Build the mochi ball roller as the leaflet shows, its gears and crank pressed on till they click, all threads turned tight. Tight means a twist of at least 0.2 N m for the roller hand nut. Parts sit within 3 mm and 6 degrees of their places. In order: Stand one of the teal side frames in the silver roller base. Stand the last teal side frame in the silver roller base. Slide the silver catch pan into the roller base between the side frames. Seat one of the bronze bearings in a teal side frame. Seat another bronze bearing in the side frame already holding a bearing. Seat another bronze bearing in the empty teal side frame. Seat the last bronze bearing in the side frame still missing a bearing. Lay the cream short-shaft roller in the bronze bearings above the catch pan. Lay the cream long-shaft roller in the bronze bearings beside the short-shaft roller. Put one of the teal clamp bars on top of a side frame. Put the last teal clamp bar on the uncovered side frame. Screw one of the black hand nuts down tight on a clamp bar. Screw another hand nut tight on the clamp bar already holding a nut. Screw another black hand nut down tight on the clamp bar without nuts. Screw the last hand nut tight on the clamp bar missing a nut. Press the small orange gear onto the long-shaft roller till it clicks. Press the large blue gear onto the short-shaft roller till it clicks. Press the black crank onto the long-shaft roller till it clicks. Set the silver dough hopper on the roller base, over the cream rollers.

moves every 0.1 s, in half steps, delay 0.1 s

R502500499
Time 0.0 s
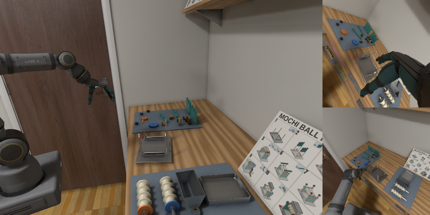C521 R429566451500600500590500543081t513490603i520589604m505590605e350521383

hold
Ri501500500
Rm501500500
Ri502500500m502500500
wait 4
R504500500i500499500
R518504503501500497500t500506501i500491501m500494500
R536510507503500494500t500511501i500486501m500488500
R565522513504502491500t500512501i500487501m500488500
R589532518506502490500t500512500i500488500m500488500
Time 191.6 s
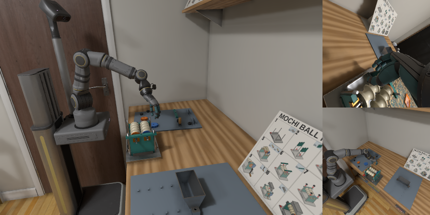C521 R489599484495600499561502420028t513519605i520560606m505560605e400525505

R553520636503460501500
R551522637501462502500
R548524636500462500500
R547528634502462499500
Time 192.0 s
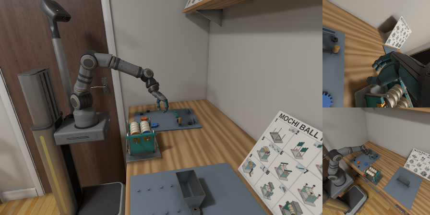C521 R498603509494600499578504438028t513519605i520560606m505560605e409529506

R545532634503460498500
R544534632502460496500
R544536632502460496500
R543540630501460495500
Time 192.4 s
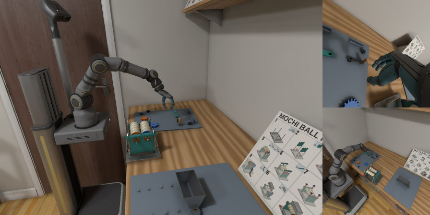C521 R507609533495600498591504459028t513519605i520560606m505560605e420535509

R541546627501458495500
R539550623503458494500
R536554615504456495500
R533558601504458495500
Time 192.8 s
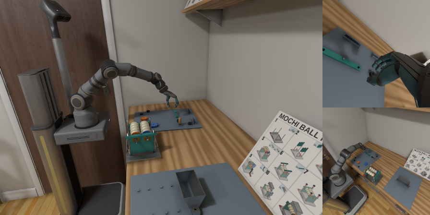C521 R515617557498600498599502484028t513519605i520560606m505560605e430546516

R528556581502462496500
R519550554502472496500
R513536530501484497500
R506520510502492499500
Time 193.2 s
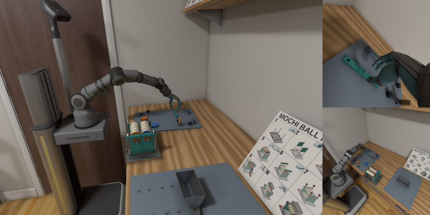C521 R519627571499600499600501506028t513519605i520560606m505560605e436555520

hold
hold
hold
R499510498
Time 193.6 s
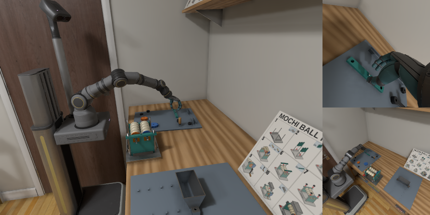C521 R520629572500600500600500508028t513519605i520560606m505560605e436556520

R499522498
R498532497
R500530496
R501524497
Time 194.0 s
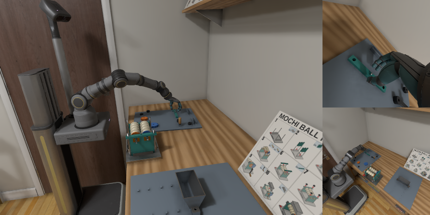C521 R520633571500600500600501508028t513519605i520560606m505560605e437558520

R502516499
R500508500
hold
hold
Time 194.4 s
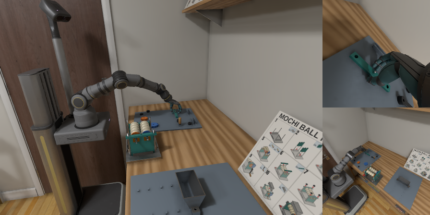C521 R520636571500600500600500508028t513519605i520560606m505560605e438559521

hold
Rt500506500i500494500m500495500
hold
Rt500506500i500494500m500495500
Rt500505500i500494500m500495500
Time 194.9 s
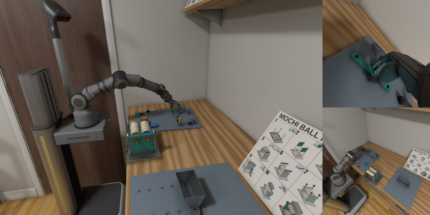C521 R520636571500600500600500508019t513524605i520555606m505556605e438559521

Rt500505500i500494500m500495500
Rt500500499i500499499m500495500
Rt500508498i499495498m500498499
Rt501516495i498492497m500496497
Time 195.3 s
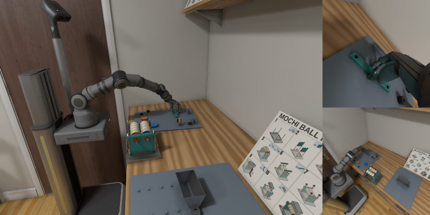C521 R520636571500600500600500508014t513525605i520552605m505552605e438559521

Rt502522492i498490497m500493496
hold
Rt502519493i498489497m500492497
Ri498488496
hold
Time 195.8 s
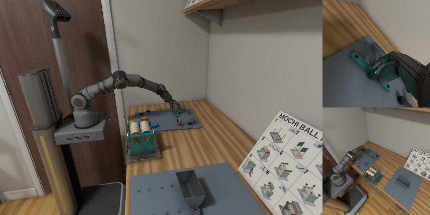C521 R520636571500600500600500508013t513527604i520552606m506553605e437559521

hold
R499482498500508500500
R498464497500518500500
R496446493501534502500
R491438489502550503500
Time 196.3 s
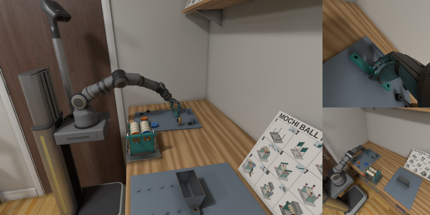C521 R519631571499600500600501498013t513527604i521552606m506553605e436556522

R486440480501560506500
R482444476501564506500
R480452470504566507500
R479456468504566507500
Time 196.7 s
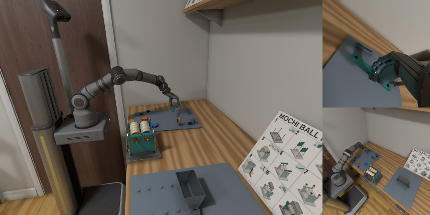C521 R517621567497600503591504460013t513527604i521552606m506553605e434552526

R477460465505566509500
R476462463507566508500
R473464458508566507500t503519493i498489496m499491496
R472466456508566507500
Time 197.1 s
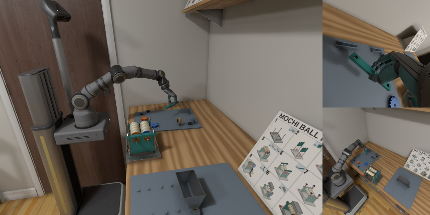C521 R512614561495599509567511427013t513527604i521552606m506553605e433551527

R471468454508566507500
R470470452507566505500
R469472451509566504500
R468474449509566504500
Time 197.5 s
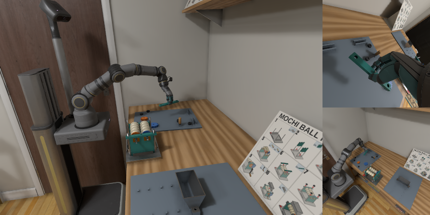C521 R507608553498599517532517407013t513527604i521552606m506553605e432549526

R467474450508566502500
R466474448508566502500
R466476448507566500500
R466476446507566500500
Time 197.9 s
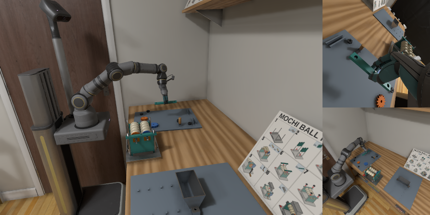C521 R501604545505597522492522403013t513527604i521552606m506553605e430546522

R466478446506566499500
R465480447506566499500
R465480447503566498500
R465480447502566499500
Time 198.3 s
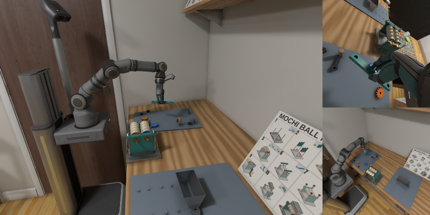C521 R495600535516596521453526416013t513527604i521552606m506553605e426541516

R465482447502566499500t504519493
R465482447501564502500
R465484447501564502500
R466484446499566503500
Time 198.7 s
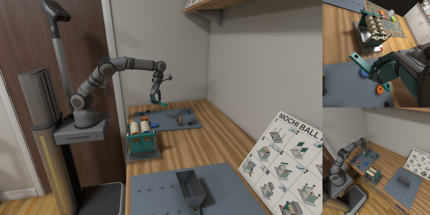C521 R488597525524596513423527442013t514527604i521552606m506552605e422537512

R465486444500566504500
R466486446499566505500
R466490446500564507500
R468490449500562507500
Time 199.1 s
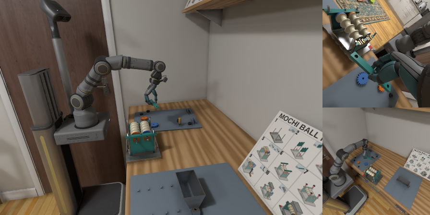C521 R482595515525597502406524478013t514527604i521552606m506552605e419535508

R471492450501558509500e489500460
R472494451501558509500e491506445
R473496453501556509500e491512436
R473498453503556510500e486514436
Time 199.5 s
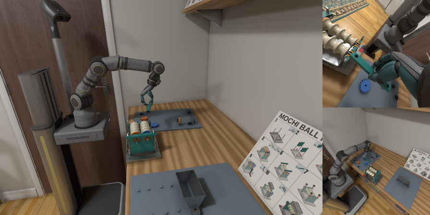C521 R476594506519598494403520514013t514527604i521552606m506552605e416535500

R474498455505558509500e484516436
R476500454506558510500e481518435
R477502456508558509500e477522432
R477504456508558509500e473524433
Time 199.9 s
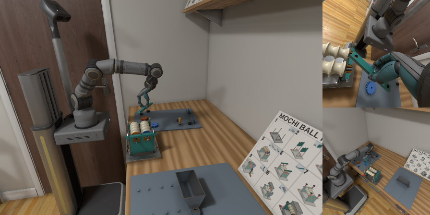C521 R471594498511599492414513549013t514527604i521552606m506552605e413538488

R476508458507560508500e466526432
R477510460508560507500e462526434
R479512464510562506500e457526437
R482514464510562506500e453526442
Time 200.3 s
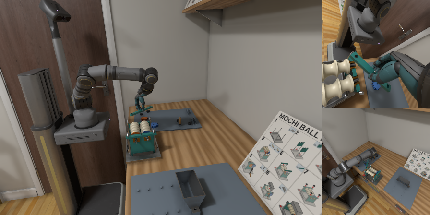C521 R467596491504600494438507578013t514527604i521552606m506552605e406543476

R482518469509562504500e448524447
R485520474508560502500e445522453
R490520483505554501500e451516466
R495516491505544501500e461510476
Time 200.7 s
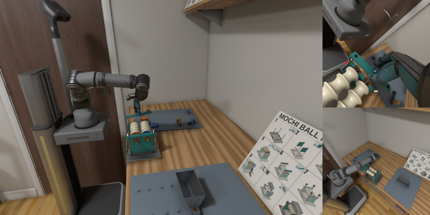C521 R464599486501600498471502596013t514527604i521552606m506552605e396547467

R498510497503526501500e477504488
hold
hold
hold
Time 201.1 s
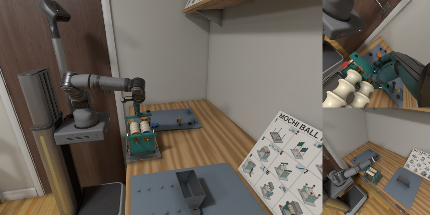C521 R464601486500600500483500598013t514527604i521552606m506552605e393547466

Rt502519493
hold
hold
R501500502
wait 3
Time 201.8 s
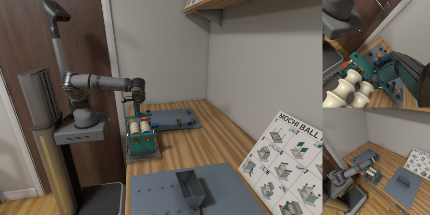C521 R464601486500600500482500598013t514527604i521552606m506552605e394547466

R500500500
R501504502498500501500
R503510501498500504500e504508495
R504512502e505514493
R502510503e503516489
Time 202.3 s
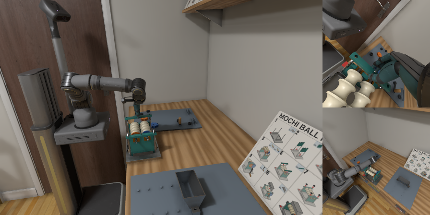C521 R464602486499600499482501598013t514527604i521552606m506552605e394548465

R501506502e499514491
R499504498e498514489
R501504497e498516489
R502506499e498516489
